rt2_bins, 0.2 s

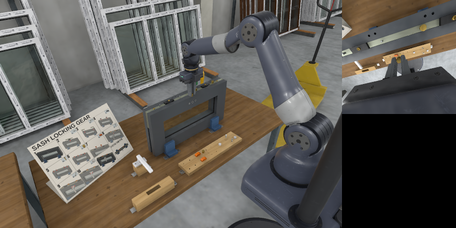R 601 25 1070, -1 0 -100, 0 -100 0, 13. Base. Camera -145 659 1629, 68 -46 -57, -59 -81 -6

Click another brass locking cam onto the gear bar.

0 156 144 128 128 128 128 254 128 128 128
